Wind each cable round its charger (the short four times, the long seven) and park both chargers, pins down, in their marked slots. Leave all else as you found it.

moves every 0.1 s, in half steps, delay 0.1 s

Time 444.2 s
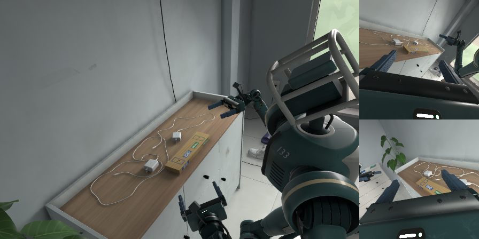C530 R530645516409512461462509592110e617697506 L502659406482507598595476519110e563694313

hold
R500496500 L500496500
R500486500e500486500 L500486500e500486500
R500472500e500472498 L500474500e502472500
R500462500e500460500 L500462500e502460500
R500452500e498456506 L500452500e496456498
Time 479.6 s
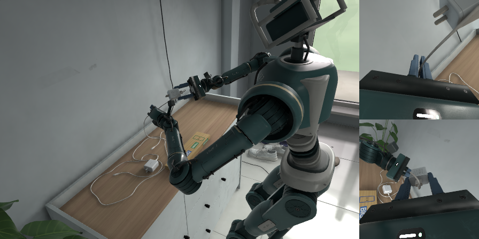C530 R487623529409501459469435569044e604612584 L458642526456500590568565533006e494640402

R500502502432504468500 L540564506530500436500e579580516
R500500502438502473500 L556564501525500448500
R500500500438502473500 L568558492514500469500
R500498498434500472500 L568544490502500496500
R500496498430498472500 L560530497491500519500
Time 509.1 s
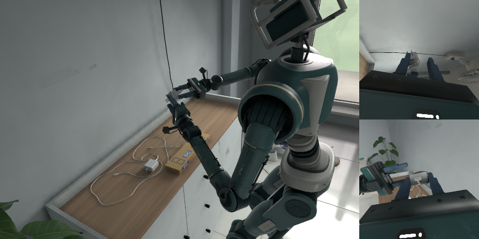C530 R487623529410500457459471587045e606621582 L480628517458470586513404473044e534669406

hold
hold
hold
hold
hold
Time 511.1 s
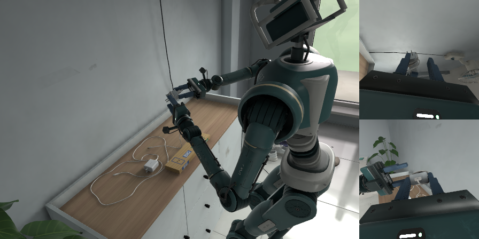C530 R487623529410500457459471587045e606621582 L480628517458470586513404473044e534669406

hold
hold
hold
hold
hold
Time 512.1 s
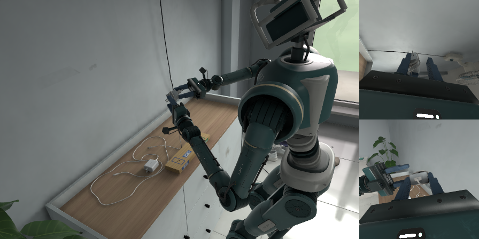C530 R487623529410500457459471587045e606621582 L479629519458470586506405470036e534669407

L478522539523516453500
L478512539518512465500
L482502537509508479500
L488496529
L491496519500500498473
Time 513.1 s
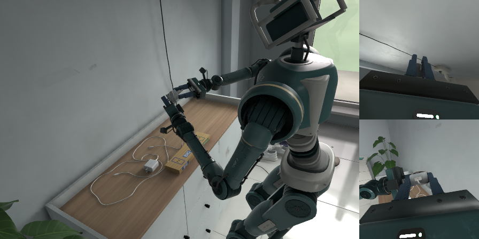C530 R487623529409500458459471587045e606621582 L473631530458470586474413457014e529667418

hold
hold
R500498498500500500514
L500502502
R500500496500498500530 L500502504
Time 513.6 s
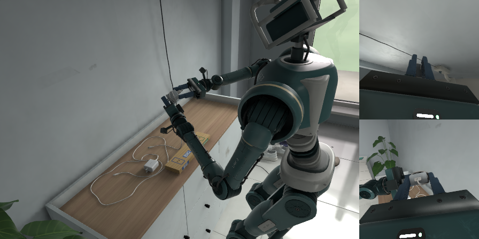C530 R487623529409500458459470586052e606620582 L473632530458471586474413458014e529667418

hold
hold
hold
R500500500502500502500
R500500500512500507500
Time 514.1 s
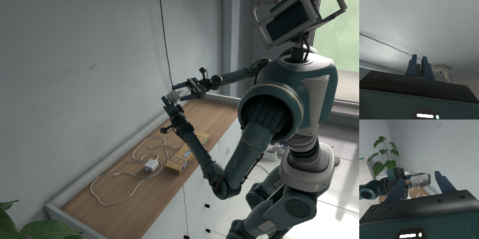C530 R486623529410500457459470586078e606622581 L473632531458470586474413458014e529667418

R500500500529498514500
R500500500554498527500
R500500500574498538500
R500500500589500545500 L498498498498498502500
R500500500593500547500 L496498496496498506500
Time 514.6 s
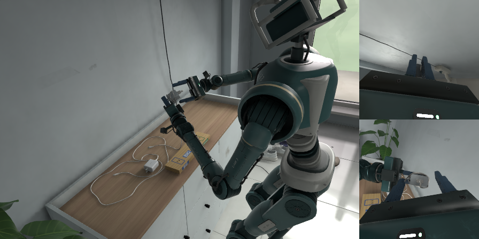C530 R486623529410499456470426561078e606626580 L473632531458470586475413458014e529667418

R502498500572502536500 L496496496496498506500
R500500500547504521500 L496494496496498508500
R500498500535504514500 L494494496496496508500
R500502500533504512500 L494494494496496508500
R500502502533504514500 L496494494496498508500
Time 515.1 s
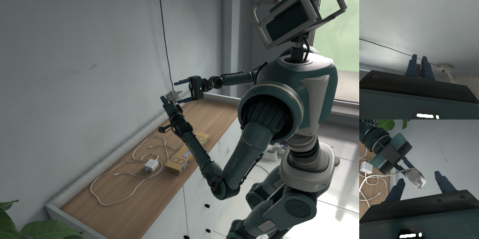C530 R487623529409501458493401512078e607629578 L471631530458471586482410460014e528666418

R500498500533504514500 L494494496496498508500
R500500498549504521500 L490490495493494512500
R500500500578502534500 L485486487487490523500
R500500500598500540500 L481482483486490531500
R500500500607498544500 L479482483486490531500
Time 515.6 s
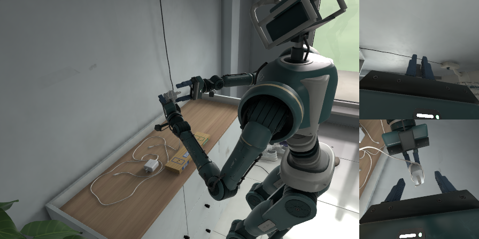C530 R487623529408502461515410460078e607632577 L469628527458471586498406467014e525665416

R500500500605496548500 L485486489489492523500
R500500500601492550500 L494492494
R500500500603490550500
R500500500603492550500 L500500500500500500500
R502500500603496550500
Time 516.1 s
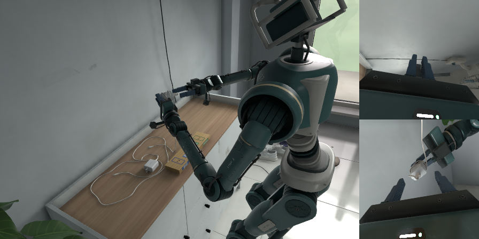C530 R486623529410499456543508410078e606622581 L466626525458471586512404473014e521664413

R500500500601498550500
R500500500601500550500
R500500500601500552500
R500500500603500552500
R500500500603502552500
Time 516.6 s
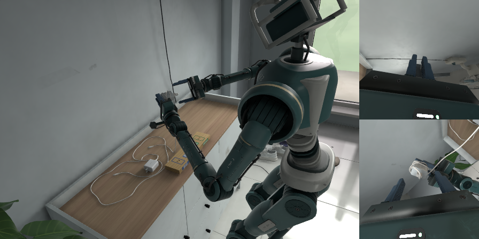C530 R487623529410499455517592465078e606622581 L466626525458471586513404473014e521664413

R500498500603502552500
R500500500603500550500
R500500500601500550500
R500500500603500552500
R500500500603500552500
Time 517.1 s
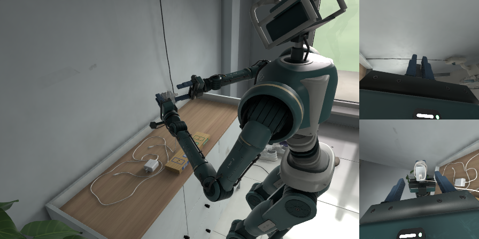C530 R487623529410499456471577557078e606623581 L466626525458471586512404473014e521664413

R500500500601500550500
R500500500601500550500
R500500500603500552500
R500500498603500552500
R500500500601500552500
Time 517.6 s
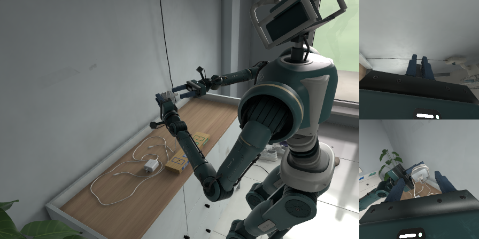C530 R486623529410500456456490589078e606624580 L466626525458471586512404473014e521664413

R500498498603500552500
R500500500603502552500e503526488
R500498500603502550500e503522490
R500502500605504548500e503522490
R500500500605506548500
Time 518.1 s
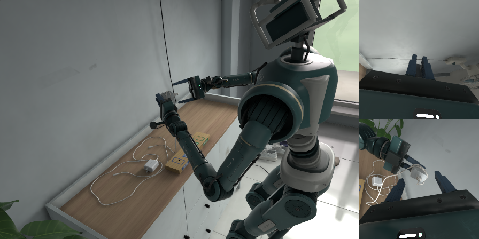C530 R486623529410500457489403523078e607631577 L466626525458471586512404473014e521664413

R500500500605506546500
R500500502607506544500
R500498502607504544500
R500500500607498546500
R500500500605492548500
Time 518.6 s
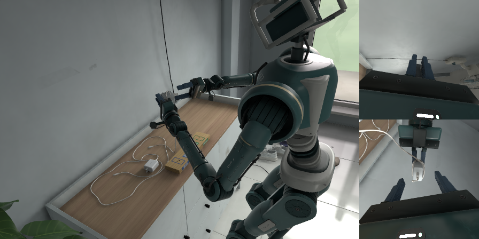C530 R486623529408502462524425439078e607632577 L466626525458471586513404473014e521664413

R500500500603490548478
R502500500603492550500
R502502498591494545500
R500502500568498532500
R500498502539500520500
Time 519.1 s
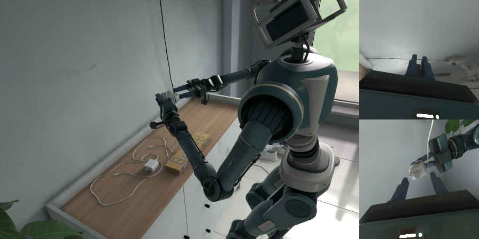C530 R487623529410500457542521412056e606622581 L466626525458471586512404473014e521664413

R500500500516502507500
hold
R500500500500500500500
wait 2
R500500500498500500494 L502500500
L506498502
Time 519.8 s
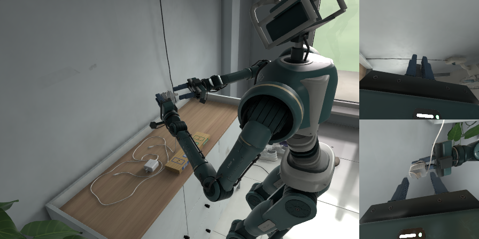C530 R487623529410500457541530414056e606622581 L466626525458471586513404473014e521664413

R500500500500500500500 L510496501
L510496501
L510496503
L510498503
L510498503
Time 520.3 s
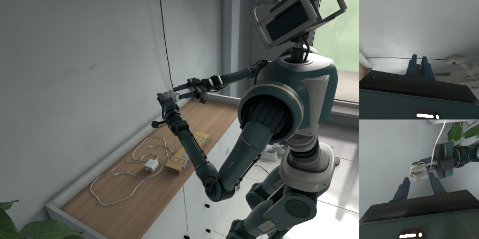C530 R487623529410500457541529414050e606622581 L468625525458471586513404474014e523664414

L510498503
L510500505
L510500505
L510500505
L510500505
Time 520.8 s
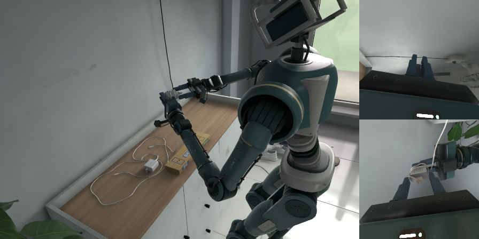C530 R487623529410500457541529414050e606622581 L471625527458471586513404473014e525665415

L510500505
L508500504
hold
hold
R500500498500500500460
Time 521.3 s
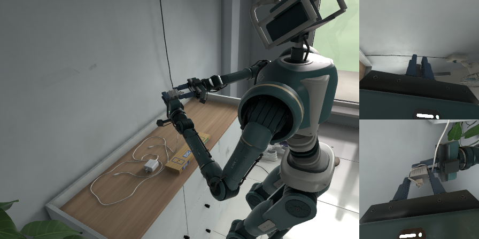C530 R487623529410500457541529414050e606622581 L473625528458471586512404473014e527666416

R500500498500500500460
R500498498500500500460
R500498500500500500460
R500500500500498500460
R500500500500498500460
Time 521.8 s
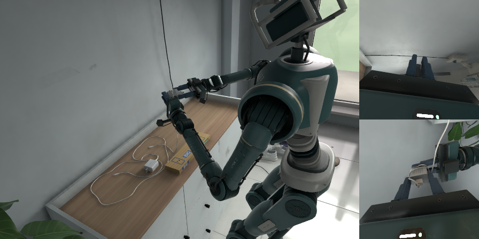C530 R487623529410500457541529414046e606622581 L473625528458471586512404473014e527666416

hold
hold
hold
hold
hold
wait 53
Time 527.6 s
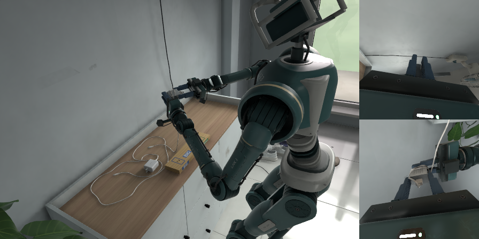C530 R487623529410500457541530414045e606622581 L473625528458471586512404473014e527666416

hold
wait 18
L500500500500500502516
hold
hold
L500500500500500500500
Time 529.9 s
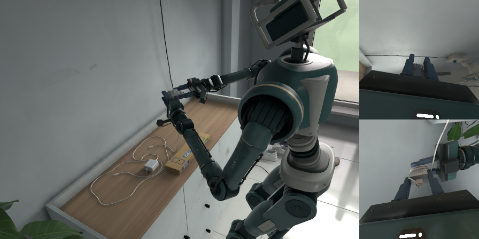C530 R487623529410500457541529414045e606622581 L473625528458470586513404473030e527666416

L502500502
L506500502
L508500504
L510500505
L510500505
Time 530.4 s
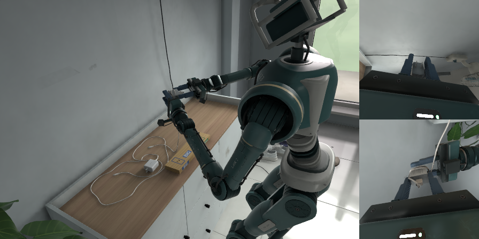C530 R487623529410500457541530414045e606622581 L474625528458470586513405473030e528667417

L510500503
L508500504
L506500504
L504500504
L504500502
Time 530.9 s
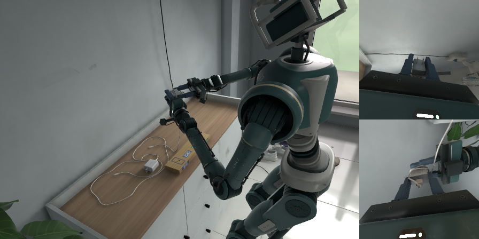C530 R487623529410500457541529414045e606622581 L477625530458470586513405473030e530667419

hold
hold
hold
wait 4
L499506474500500500530
L501516446498500502500
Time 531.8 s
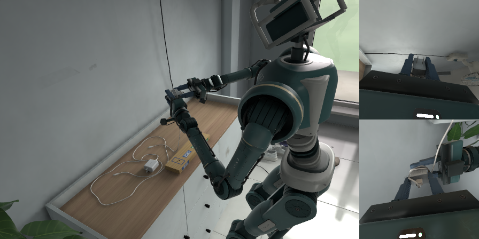C530 R487623529410500457541529414045e606622581 L477625530458470586513405473030e530667419

L520526421494498508500
L537534414487496521500
L541534440469492548500
L532530472452486573500
L528528490443484585500
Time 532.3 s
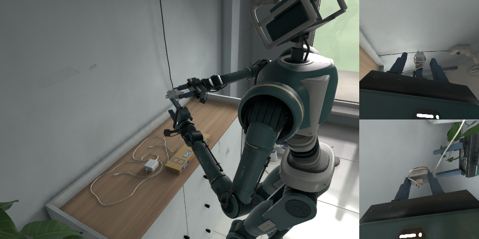C530 R487623529410500457541530414045e606622581 L483632512460474588531406486060e534667397

L526526497443484587500
L522526499443484587500
L520528499443484585500e463474476
L518524497450484577500e467476484
L516520497458488567500e465476488
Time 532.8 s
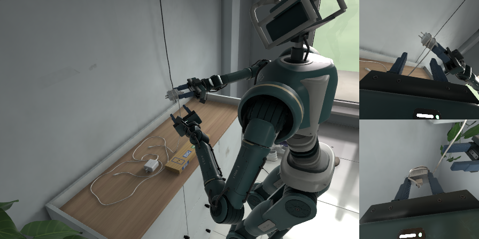C530 R487623529410500457541529414045e606622581 L489640509461492592587465533060e524660386

L510516497467490550500e472480494
L508510498476494533500e480488497
L504506500487496519500e490494499
hold
L500500500
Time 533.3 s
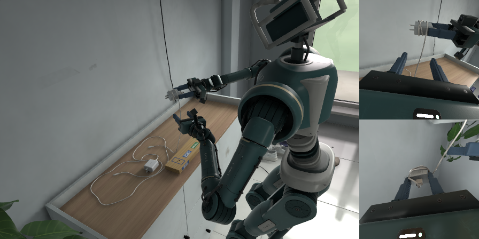C530 R487623529410500457541529414045e606622581 L491643509456500590589514544060e518656385

hold
hold
hold
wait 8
L500498508491500519486
L499498518482500537500
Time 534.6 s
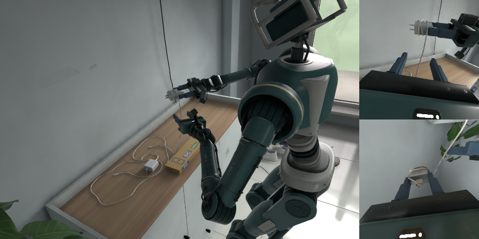C530 R487623529410500457541529414045e606622581 L492643509456500590589515544060e518656385

L488500541477500547500
L479500561475500550500
L472498570484500531500
L470500566495500510500
L477500549
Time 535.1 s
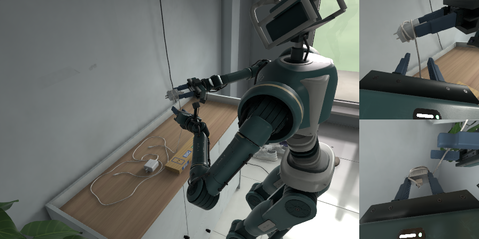C530 R487623529410500457541529414045e606622581 L486643523456500590576553537046e507652397

L484500535500500500463
L487500517
L490500501
L490500493
L488500493
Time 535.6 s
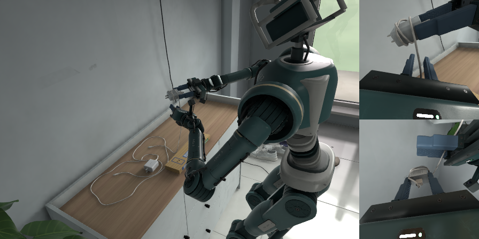C530 R487623529410500457541529414045e606622581 L483643528456500590576553537020e505652404

L488500495
R500500500496500498500 L492500496500500498500
R500500500473500487500 L496500500502500494500
R500500500446498475500 L500500504505500490500
R500500500422498462500 L501500510507500488500e515514511
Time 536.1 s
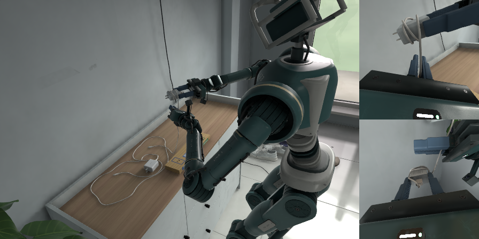C530 R487623529410500456543514411045e606622581 L480643528456500590578550538007e504651403

R500500500405500453500 L499500516505500488500e511512517
R500498500399500450500 L497498518504500492500
R500498498397500450500 L497498518
R500498500397500450500 L493500514500500502500
R502500500397498448500 L495500512498500504500
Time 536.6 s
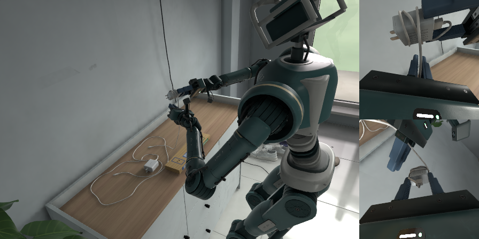C530 R486623529410500456529424442045e605621581 L480643532456500590581543539007e506653407

R500500502397500450500 L496502508498500504500
R500500500397500448500 L498502502498500504500
R500500498397500448500e496480506 L500500500498500504500
R500498500401504452500e498492502 L500498500498500504500
R500500498418506461500e496482504 L500500500498500502497
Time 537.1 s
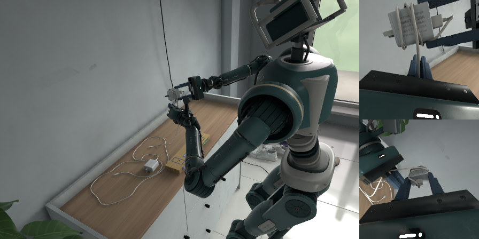C530 R486623529410500456483407534045e605616583 L479643533456500590579547539007e505653409

R500500502440506469500e490460509 L500500500498500502500
R500498502450506475500
R500498502450508475500 L500500500500500502507
R500498502432506468500
R500498500410504461500 L502502498498500502500
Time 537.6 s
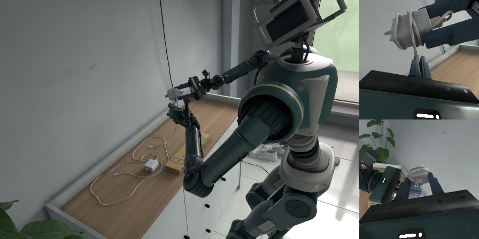C530 R486623529408502461464456583045e603610584 L479643533456500590578549538006e504652409

R500500500395502456500
R500498498393498456500 L500500500500500502500
R500500498393494456500 L500500500500500502500
R500500500393492456500 L500500500498500502500
R500498500395494454500
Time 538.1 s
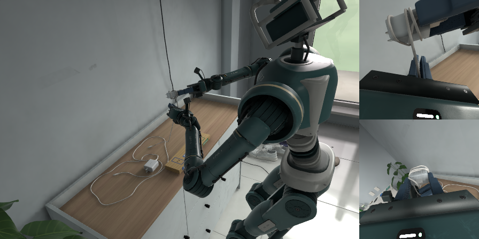C530 R487623529410500457465559573045e606622581 L479643533456500590577551537006e504651409

R500498500397498452500 L500500500500500502500
R500498500399500450500
R500498498397500448500 L502500500500500502500
R500498500397500448500
R500500500397500448500 L500500500498500502500
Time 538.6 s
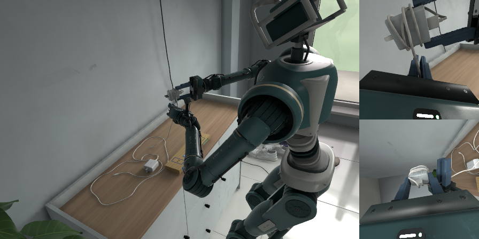C530 R486623529410500456502600496045e606622581 L479643533456500590577552537006e504651409

R500500500399500450500
R500500500395500448500 L500500500500500502500
R500500500395500448500
R500498500397500450500
R500498500397500450500
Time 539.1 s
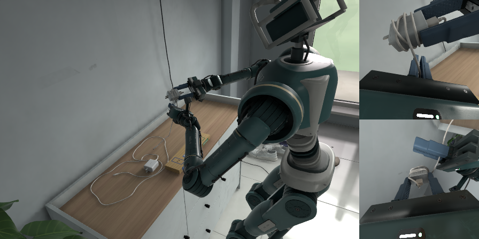C530 R486623529410500456540542419045e605621581 L479643533456500590576553537006e504651409

R500498500397500448500 L500500500500500502500
R500500500397500448500
R500500500397500450500
R502498500397500450500
R500498500397500450500
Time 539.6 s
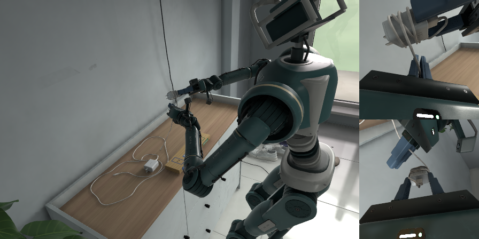C530 R486623529410500456535439429045e605621582 L479643533456500590576554537006e504651409

R500500500395500448500
R500500500395500448500 L500500500498500502500
R500498500395500448500e493462510
R500500500399500450500e493460510
R500500502413502457500
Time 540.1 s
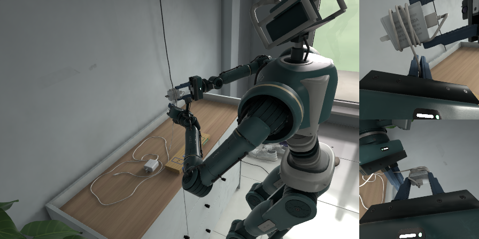C530 R486623529410500456492402516045e604616583 L479643533456500590575555537006e503651409

R500500500430506466500
R500500500440508469500
R500500500438508467500
R500500500418504461500
R500500500408500459500
